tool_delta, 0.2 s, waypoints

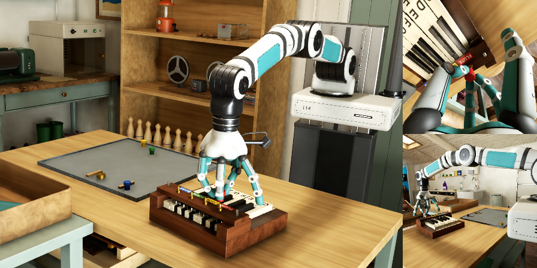R 67 424 1058, 0 100 0, -69 0 -72, 16, tips 0 -16 146, 89 -29 145, 9 13 146, -9 13 146, -89 -29 145. Base. Camera 1358, 1 26 96, 100 -5 0

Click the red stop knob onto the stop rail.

R501500504500500500485t500512493i500500500m494491494r506491494l500500500
